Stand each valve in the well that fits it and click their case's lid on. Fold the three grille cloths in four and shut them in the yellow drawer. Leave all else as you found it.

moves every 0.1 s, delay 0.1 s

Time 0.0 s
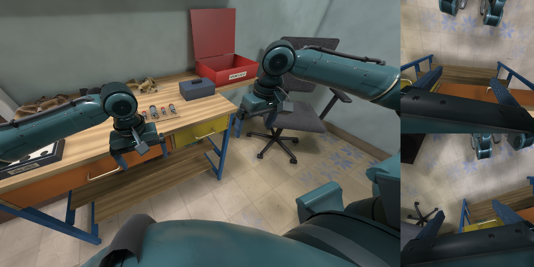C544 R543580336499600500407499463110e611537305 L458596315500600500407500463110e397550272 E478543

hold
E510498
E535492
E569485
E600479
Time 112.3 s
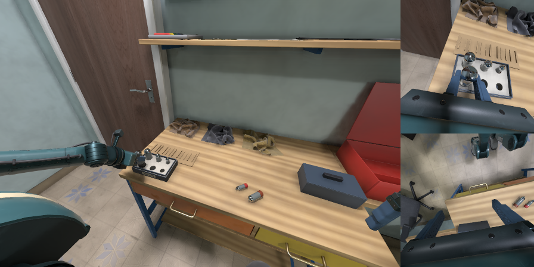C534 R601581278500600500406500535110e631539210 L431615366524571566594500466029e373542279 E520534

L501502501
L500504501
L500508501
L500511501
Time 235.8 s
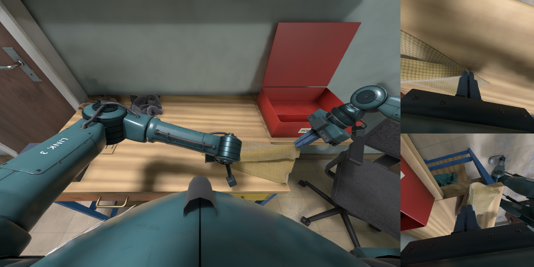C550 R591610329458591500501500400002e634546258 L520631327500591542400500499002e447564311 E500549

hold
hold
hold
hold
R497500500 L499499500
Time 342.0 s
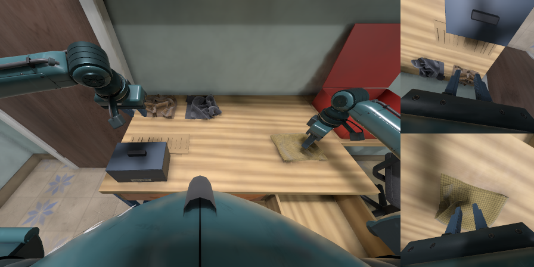C549 R609616337500600500414500449025e624566263 L449578340499591542400500498032e382528282 E500549

R500501496500518500500
R500502496500518500500
R501502496500518500500
R502502497500518500500
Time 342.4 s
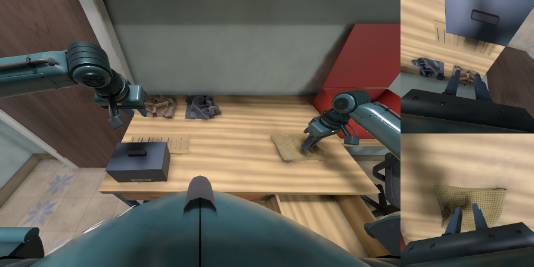C549 R609616335500600500403500474025e625566262 L449578340499591542400500498032e382528282 E500549

R502503497500517500500
R502504497500514500500
R502503497500511500500
R502502498500507500500
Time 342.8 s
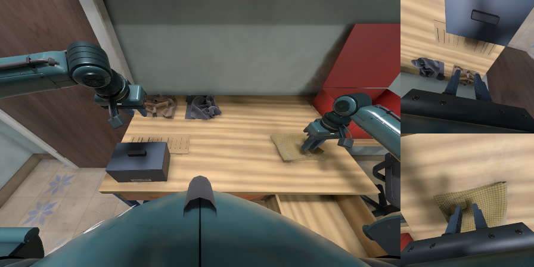C549 R610618334500600500400500496025e625567260 L449578340499591542400500498032e382528282 E500549

R501501500500503500500
R500501500
hold
hold
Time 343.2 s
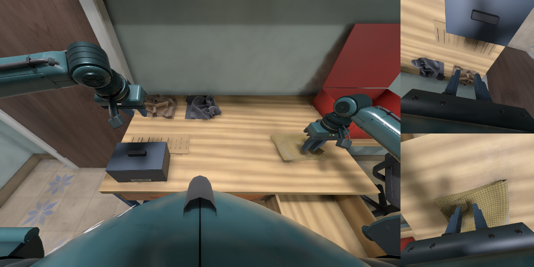C549 R610618333500600500400500499025e625567260 L449578340499591542400500498032e382528282 E500549

hold
R497501500500500500496
R494502500500500499489
R491504500
R490504500500500499500
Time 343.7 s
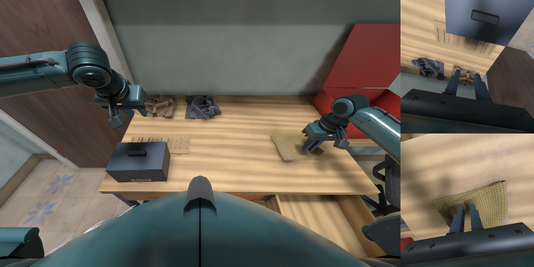C549 R608619333501600500400501499014e624568260 L449578340499591542400500498032e382528282 E500549

R491506500
R493509501
R496511501
R498512500500500500497
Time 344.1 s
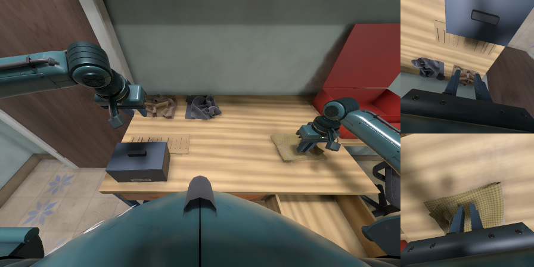C549 R605623334501600500400501499014e623570261 L449578340499591542400500498032e382528282 E500549

R499511500
R500508500
R500504500
hold
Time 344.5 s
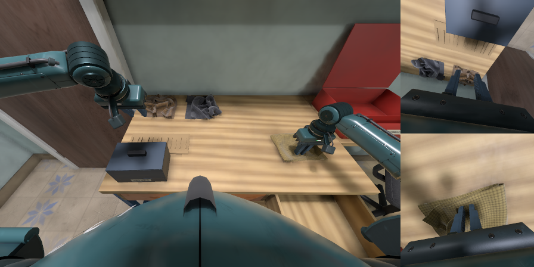C549 R605626334502600500400502499011e623571261 L449578340499591542400500498032e382528282 E500549

R500501500
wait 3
R502501500500500500508
R504501500500500500516
R504501500
R504501500500500500509e502496500
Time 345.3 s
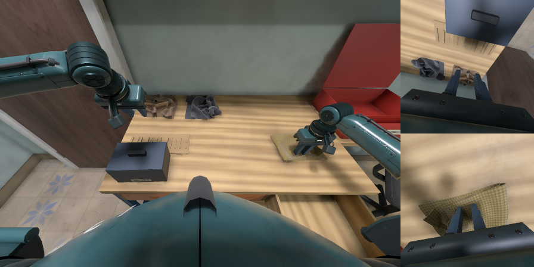C549 R606626334502600500400502499027e623571261 L449578340499591542400500498032e382528282 E500549

R505501500
R506501500500500499508
R506501500
R505501500500500500508
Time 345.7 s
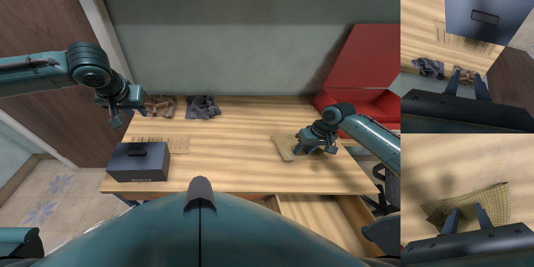C549 R608626334502600500400502499041e624569261 L449578340499591542400500498032e382528282 E500549

R505501500
R504501500500500500507
R505501500
R504501500500500500508
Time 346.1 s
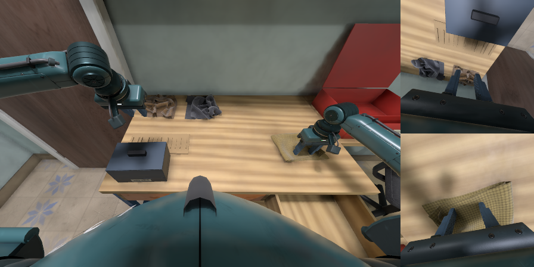C549 R609626334502600500400502499056e624569260 L449578340499591542400500498032e382528282 E500549

R505501500
R504501500500500500508
R505501500
R505501500500500500507
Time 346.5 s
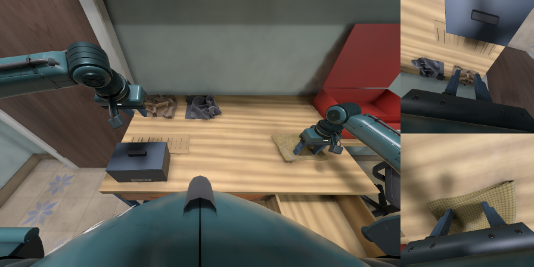C549 R611626334502600500400502499071e624568260 L449578340499591542400500498032e382528282 E500549

R505501499
R505501499499500500508
R505501500
R504501500
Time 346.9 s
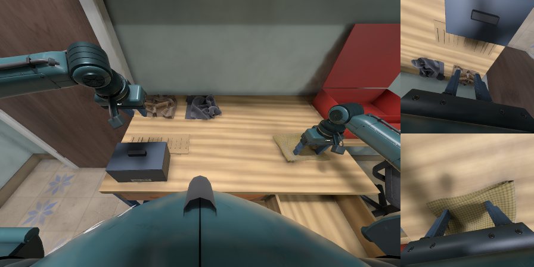C549 R613626334502600500400502499085e624568260 L449578340499591542400500498032e382528282 E500549

R503501500
hold
hold
hold
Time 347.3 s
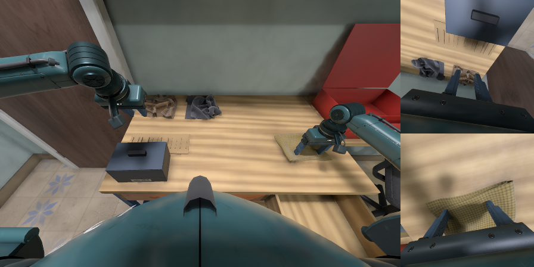C549 R614626334502600500400502499085e624568260 L449578340499591542400500498032e382528282 E500549

R500496501500501501500
R500491502
R501491509501500501500
R500495515
R499500518
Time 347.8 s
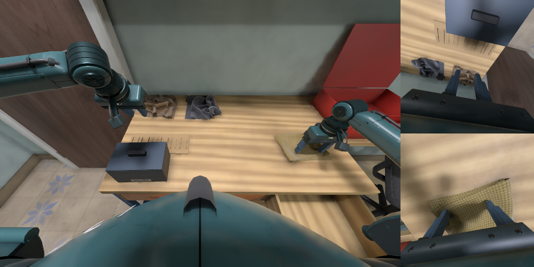C549 R614623336500600500400500499086e623568263 L449578340499591542400500498032e382528282 E500549

R500504517
R500508511
R500510504500500500500
R500507501
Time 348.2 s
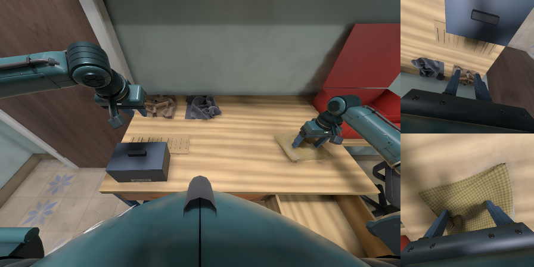C549 R614625342500600500400500499086e620570267 L449578340499591542400500498032e382528282 E500549

hold
hold
hold
R499502498
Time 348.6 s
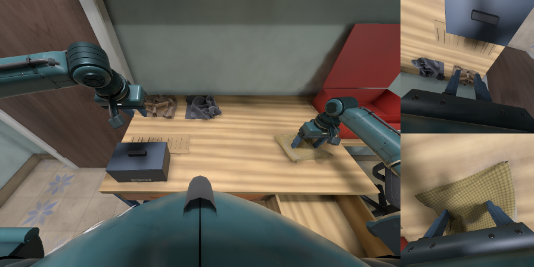C549 R614626342501600500400501499086e620571267 L449578340499591542400500498032e382528282 E500549

R499502496
R500502492
R500502487
R500502483
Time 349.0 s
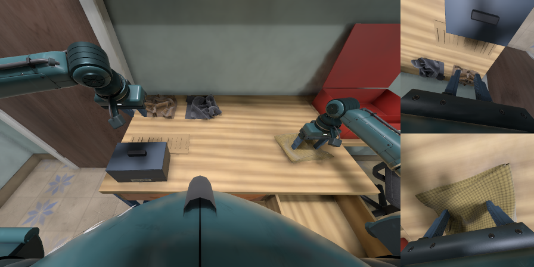C549 R614626339501600501400501499086e622570264 L449578340499591542400500498032e382528282 E500549

R500502481
R500502480
R499502480
R499502481
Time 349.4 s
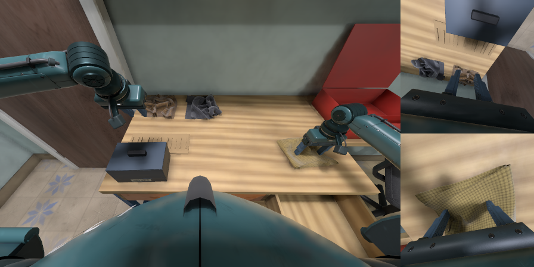C549 R614626331501600501400501499086e626567257 L449578340499591542400500498032e382528282 E500549

R500502481
R500503480
R499503480
R499503482
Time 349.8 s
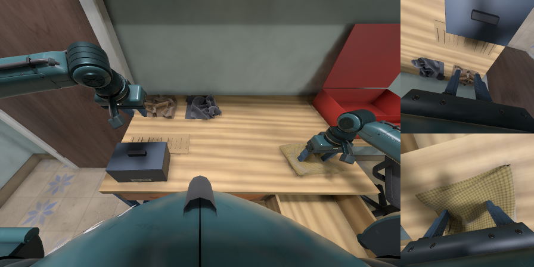C549 R614626324501600501400501499086e629562251 L449578340499591542400500498032e382528282 E500549

R500503484
R500502488
R499503492
R499503496
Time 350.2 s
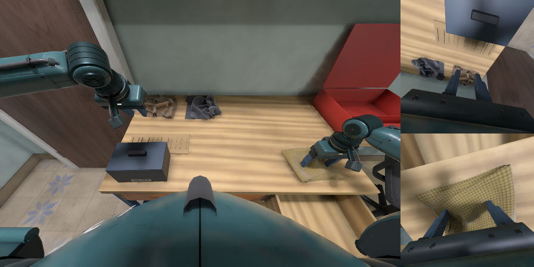C549 R614626320501600501400501499086e631558247 L449578340499591542400500498032e382528282 E500549

hold
hold
R499501498
R499498498
R500493499499500501500
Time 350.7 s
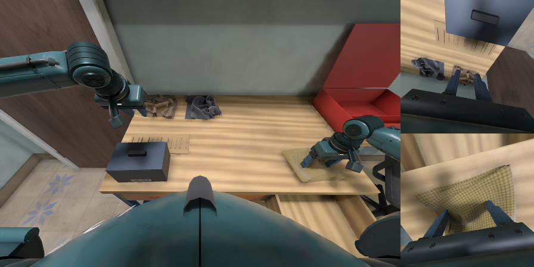C549 R614625319501600501400501499086e632558247 L449578340499591542400500498032e382528282 E500549

R501487500499498501496
R501484500500495501500
R501484500500492500492
R502488501500488500500
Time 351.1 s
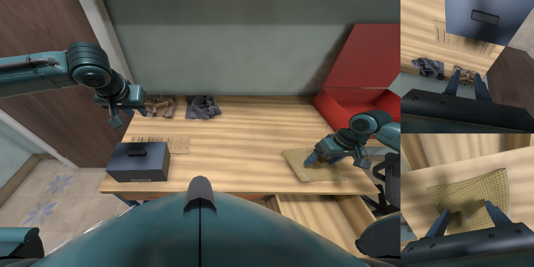C549 R615619319500600500400500492074e632555247 L449578340499591542400500498032e382528282 E500549

R504492501500484500492
R504495500500482500500
R504496500500482500492
R504496501500482500500
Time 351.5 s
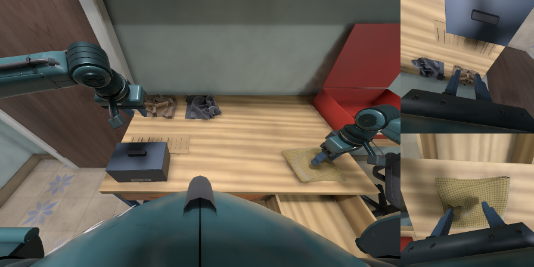C549 R616616319500600500406500467058e633553247 L449578340499591542400500498032e382528282 E500549

R504496501500481500492
R503497501500481500500
R503498501500482500495
R503498501500482500500
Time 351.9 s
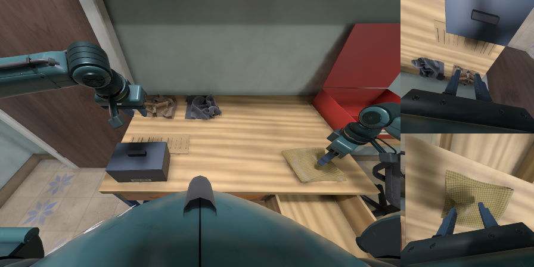C549 R618615320500600500419500442045e633552247 L449578340499591542400500498032e382528282 E500549

R504499500500481500494
R503500500500481500500
R503500501500482500495
R503500501500482500500
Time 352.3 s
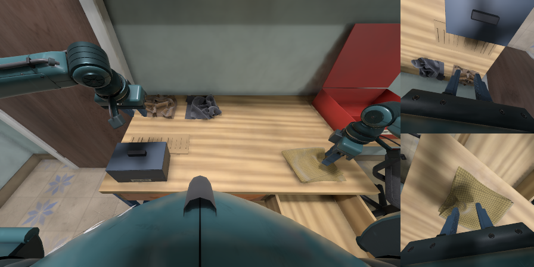C549 R619615320500600500438500421034e633552247 L449578340499591542400500498032e382528282 E500549

R503500500500481500495
R502500500500481500500
R502500501500482500495
R502500501500482500500
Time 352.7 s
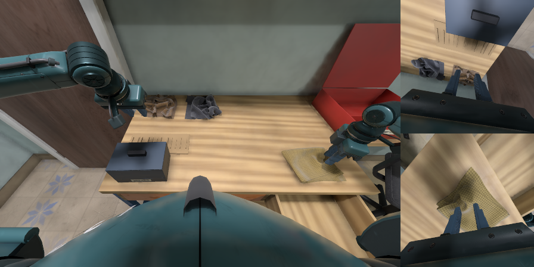C549 R620615320500600500462500407024e633552247 L449578340499591542400500498032e382528282 E500549

R503500501501482500494
R503500500501482500500
R503500500500483500497
R502500500500486500500
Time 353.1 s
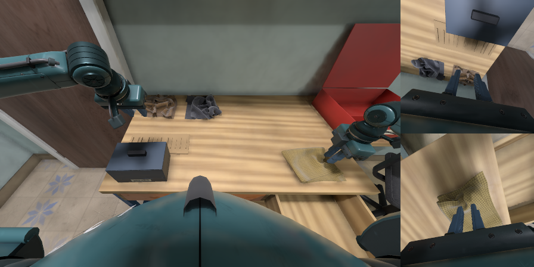C549 R621615320500600500489500401015e633551247 L449578340499591542400500498032e382528282 E500549

R501500500500489500500
R500500500500493500500
R500500500500496500500
hold
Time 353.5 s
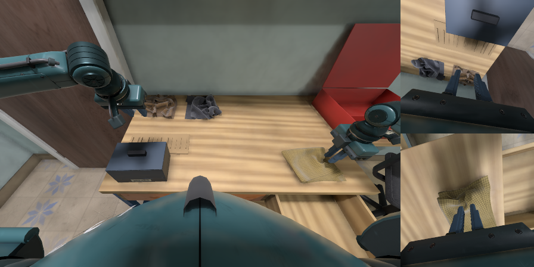C549 R622615320500600500501500400015e633551247 L449578340499591542400500498032e382528282 E500549

hold
R501502502500500500509
R502503503500500500524
R502505504
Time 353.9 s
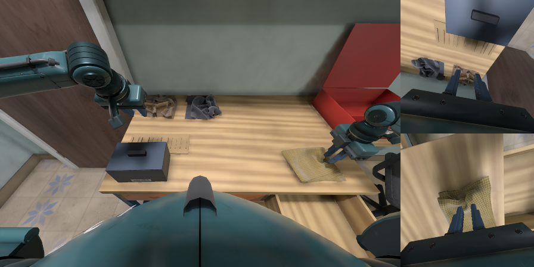C549 R622615321500600500501500400027e633552247 L449578340499591542400500498032e382528282 E500549

R503507504500500500515
R502510503
R501513502
R501516501
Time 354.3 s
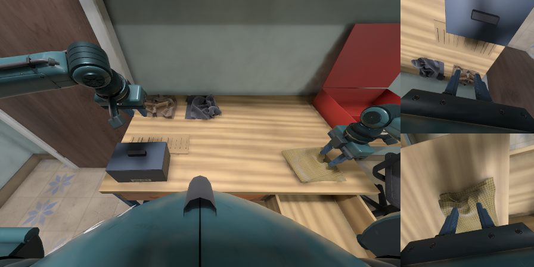C549 R623619322500600500501500400042e632555248 L449578340499591542400500498032e382528282 E500549

R500517501
R499515500
R500511500
R500506500
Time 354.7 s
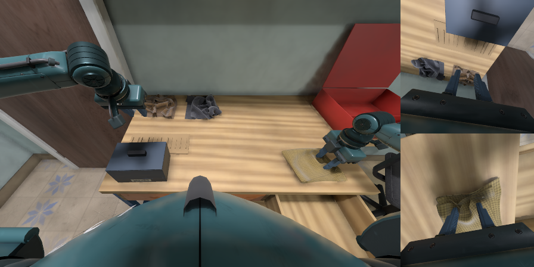C549 R623626322500600500501500400042e631558249 L449578340499591542400500498032e382528282 E500549

hold
hold
hold
R500502498500500500506
R500502497500500500511
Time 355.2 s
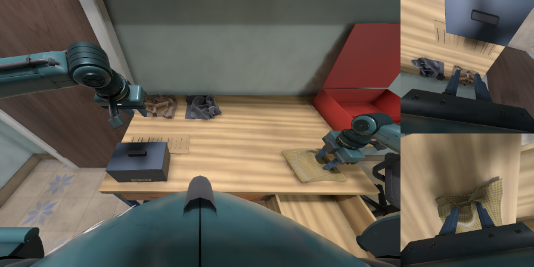C549 R623626322500600500501500400043e631558249 L449578340499591542400500498032e382528282 E500549

R500502496
R500502496500500501507
R500502496
R500502496499500500506
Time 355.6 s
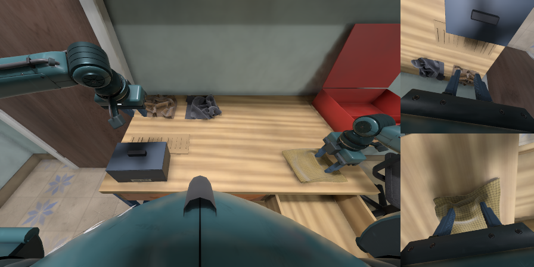C549 R623626321500600501501501400059e632556248 L449578340499591542400500498032e382528282 E500549

R500502496
R500502496500500500506
R500502495
R500503495
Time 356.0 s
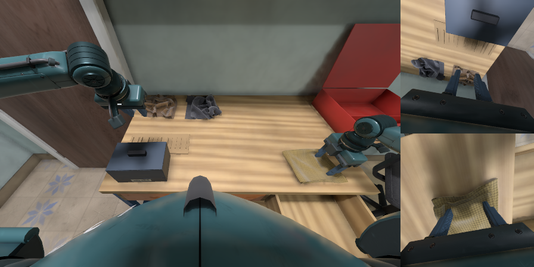C549 R623626320500600501501501400069e632555247 L449578340499591542400500498032e382528282 E500549

hold
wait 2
R500502498
R500503495
R500503491
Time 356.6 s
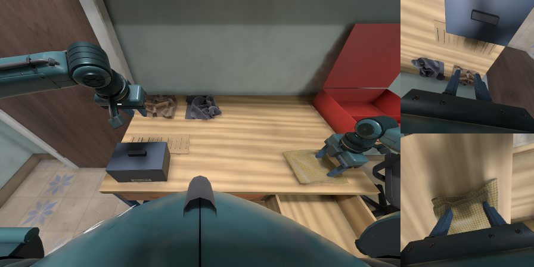C549 R623626319500600501501501400069e633554246 L449578340499591542400500498032e382528282 E500549

R500503487
R499503484
R499503482
R500503481499501501500
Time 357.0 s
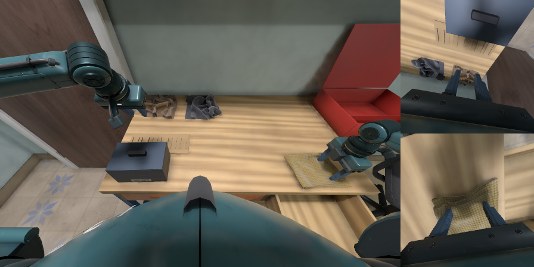C549 R623626314501600501501501400069e634546243 L449578340499591542400500498032e382528282 E500549

R500503481
R500503481
R500503481
R499503482
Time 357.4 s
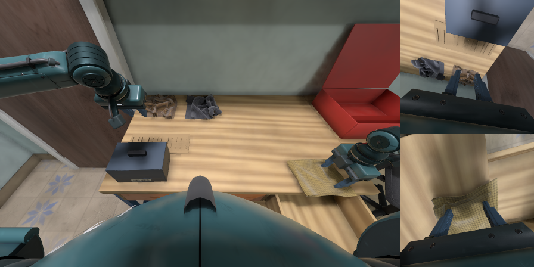C549 R623626307500600501501501400069e635535240 L449578340499591542400500498032e382528282 E500549

R499502484
R500502488
R500503493
hold
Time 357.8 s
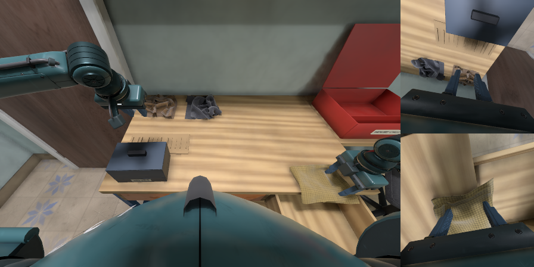C549 R623626301500600501501501400070e635529240 L449578340499591542400500498032e382528282 E500549

hold
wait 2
R500500498
R500497497
R499492497
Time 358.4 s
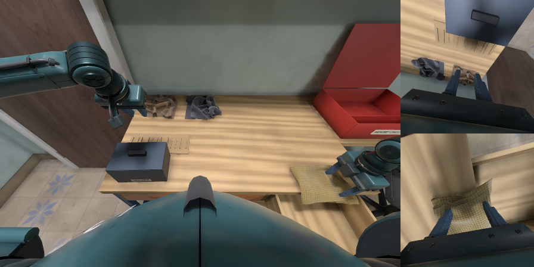C549 R623625301500600501501501400070e635528240 L449578340499591542400500498032e382528282 E500549

R499485496501500500497
R498482492505500500500
R497481488508500500500
R495484482512500500500
